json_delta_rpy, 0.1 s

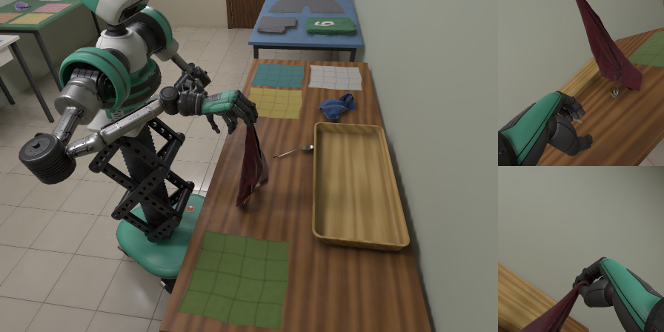R 515 -268 1160, 70 6 -71, 71 6 71, 0, tips 15 55 118, 25 54 125, 4 55 125, -12 49 122, -27 52 109. L 372 -43 951, 25 -6 -97, -94 24 -25, 39, tips 15 -20 124, 21 -74 125, 4 -74 125, -12 -75 121, -28 -77 110. Base. Camera 652 -1045 1680, -14 74 -66, 99 16 -3

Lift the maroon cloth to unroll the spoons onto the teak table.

{}
